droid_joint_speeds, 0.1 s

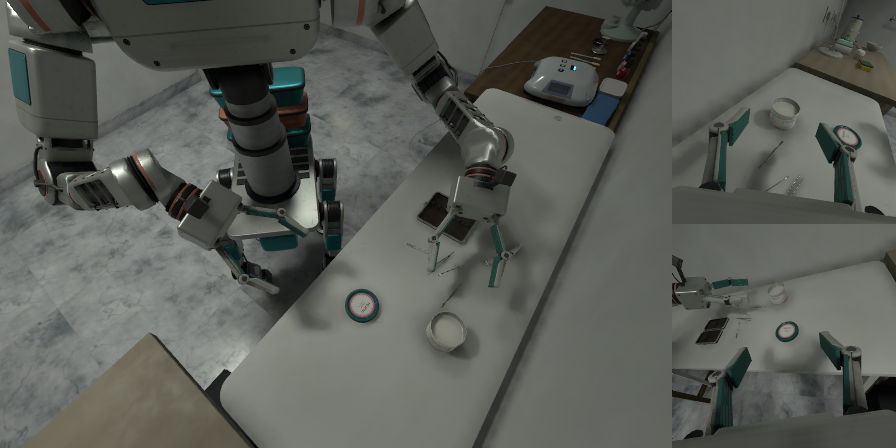R joints 37 18 -51 114 -156 69 -11, 523 94 134, 36 77 -52, 86 -49 -14, 105. L joints -12 35 16 114 -121 47 -45, 570 416 89, 85 -37 -36, -40 -92 1, 102. Torso joints 258. Camera 798 170 627, -57 3 -82, 11 99 -3

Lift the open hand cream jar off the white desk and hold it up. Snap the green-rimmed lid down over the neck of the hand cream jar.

[0.23, -0.47, -0.30, -0.72, -0.21, 0.02, -0.05, 0.30, 0.10, -0.05, -0.13, -0.12, -0.12, -0.04, 0.03, 0.29, -0.002]
